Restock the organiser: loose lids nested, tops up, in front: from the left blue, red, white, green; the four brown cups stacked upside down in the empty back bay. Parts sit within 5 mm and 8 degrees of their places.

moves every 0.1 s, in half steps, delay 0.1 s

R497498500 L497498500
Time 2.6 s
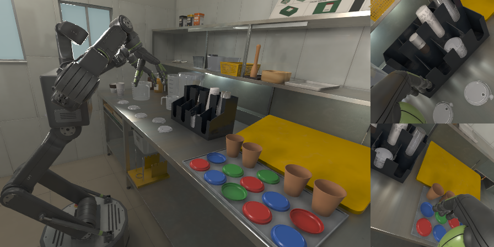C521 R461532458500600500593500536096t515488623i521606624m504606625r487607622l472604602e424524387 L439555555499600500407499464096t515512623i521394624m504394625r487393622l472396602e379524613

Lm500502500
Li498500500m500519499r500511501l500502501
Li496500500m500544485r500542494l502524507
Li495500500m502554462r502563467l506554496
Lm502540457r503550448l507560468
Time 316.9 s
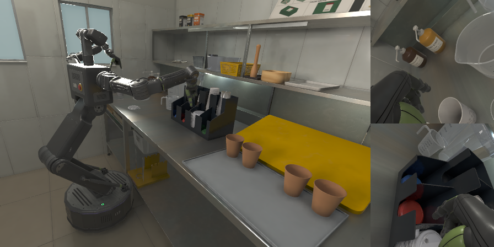C521 R509578554518598503486500599052t515500625i515591626m506544573r490541564l479539558e443550498 L331552746488599513428501430069t515512623i515399625m506457574r491459566l479461559e260537689

R430504501500460500500
R431506503500460503500t500499500
R431506506500460503500
R431506509500460503500
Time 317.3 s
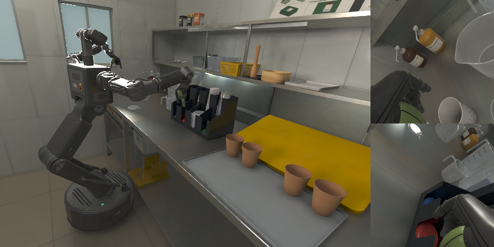C521 R492579555516598508455500589055t515499624i515594626m506543574r490540566l479539559e438551493 L331552746488599513428501430069t515512623i515399625m506457574r491459566l479461559e259536689

R432506512500460503500
R433506513499462502500
R436506516500462500500
R437508518502460501500
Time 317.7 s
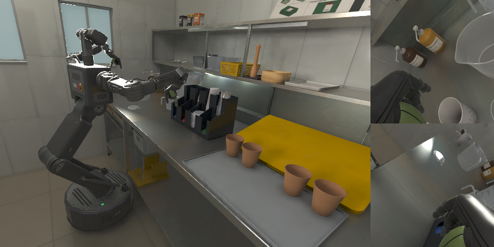C521 R479581558513598511434500575055t515499624i515594626m506543574r490540566l479539559e436551492 L331552746488598513428501430069t515512623i515399625m506457574r491459566l479461559e259536689

R437508521500460503500
R437508524499460502500
R439508525499460502500
R440508527500460503500
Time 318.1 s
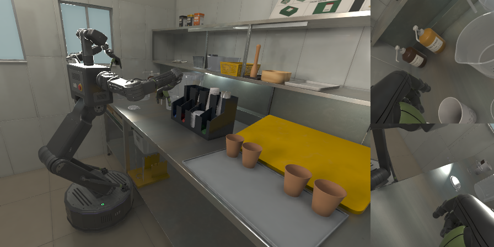C521 R464583564509599515412500548055t515499624i515594626m506543574r490540566l479539559e437551492 L331552746488599513428501430069t515512623i515399625m506457574r491459566l479461559e259536689

R442508531502462501500
R444510535500462500500
R447510537500462500500
R447510537502460501500
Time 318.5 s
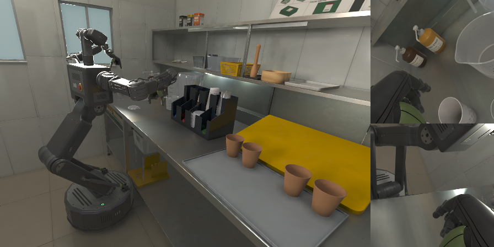C521 R453585570504599517403500525055t515499624i515594626m506543574r490540566l479539559e440551495 L331552746488599513428501430069t515512623i515399625m506457574r491459566l479461559e259536689

R449510538500460503500
R451510542499460502500
R455510546500462500500
R458510549500462500500e543502565
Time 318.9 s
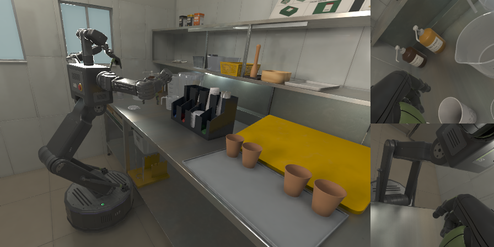C521 R441588581498599517400500492055t515499624i515594626m506543574r490540566l479539559e451552508 L331552746488599513428501430069t515512623i515399625m506457574r491459566l479461559e259536689

R458510549502460501500e542498572 Le498498499
R460510550502460501500
R462510551500462500500
R465512554500462500500
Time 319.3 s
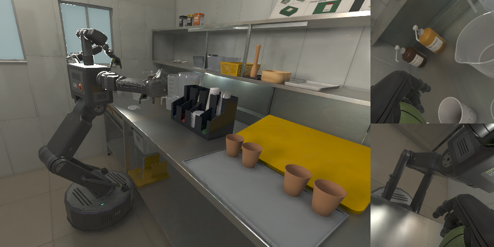C521 R433590591494599516406500466055t515499624i515594626m506543574r490540566l479539559e457552520 L331552747488599513428501430069t515512623i515399625m506457574r491459566l479461559e259536689

R468512556500462500500
R469512557502462501500
R471512559502460501500e514502601
R472514557500460500500
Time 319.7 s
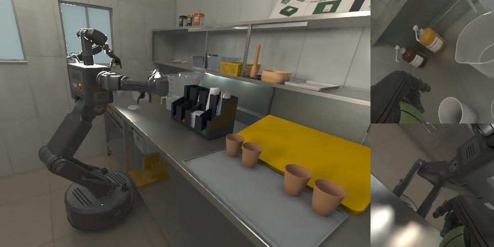C521 R425594605489599513422499438055t515499624i515594626m506543574r490540566l479539559e464553546 L331552747488599513428501430069t515512623i515399625m506457574r491459566l479461559e259536689

R472512557500462500500
R474514558500462500500
R477516561500460500500
R478516562502460501500e479492596
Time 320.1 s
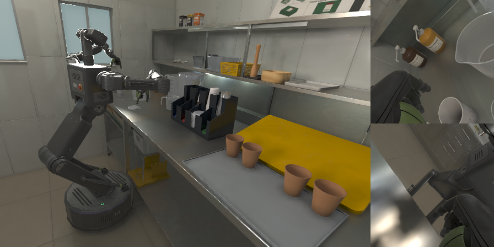C521 R419597618486599508443499418055t515499624i515594626m506543574r490540566l479539559e463555568 L331552747488599513428501430069t515512623i515399625m506457574r491459566l479461559e259536689

R479518565502464501500e475470592
R478520572500472500500e466466591
R477528577500480500500e459470590
R478538579501488498500e454490586
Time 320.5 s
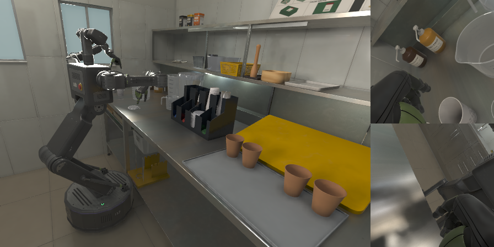C521 R414603634484599505463498407055t515499624i515594626m506543574r490540566l479539559e456549588 L331552747488599513428501430069t515512623i515399625m506457574r491459566l479461559e259536689

R481538569503494500500e458512572
R487534548e470518547
R494524526
R498510509
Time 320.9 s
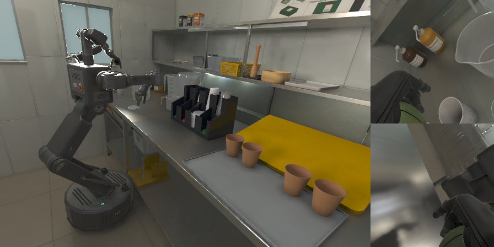C521 R412609646484599505465499406055t515499624i515594626m506543574r490540566l479539559e450551598 L331552747488599513428501430069t515512623i515399625m506457574r491459566l479461559e259536689

hold
hold
hold
hold
R501498496
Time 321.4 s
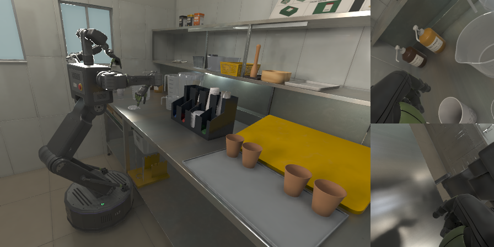C521 R411610646484599505465499406055t515499624i515594626m506543574r490540566l479539559e449552600 L331552747489599513428501430069t515512623i515399625m506457574r491459566l479461559e259536689

R502498494
hold
hold
hold
hold
